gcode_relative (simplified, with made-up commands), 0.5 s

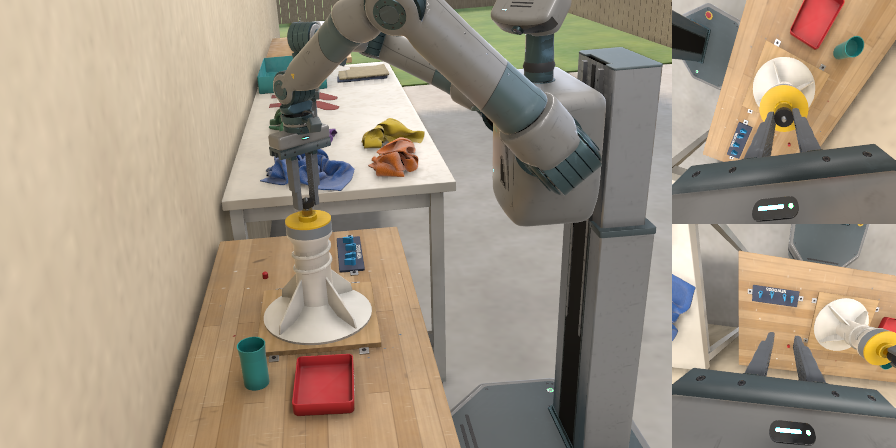R 553 -247 363, 0 0 -100, 0 100 0, 36. L 575 35 308, 0 0 -100, 82 57 0, 33. Base. Camera 495 1434 869, 1 -91 -41, -100 2 -8

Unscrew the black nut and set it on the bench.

T1 G91 G1 X-0.2 Y-0.3 Z0.1
T2 G91 G1 X-1.1 Y-0.6 Z0.6 A-0.1 B0.2 C-12.2 S45.7
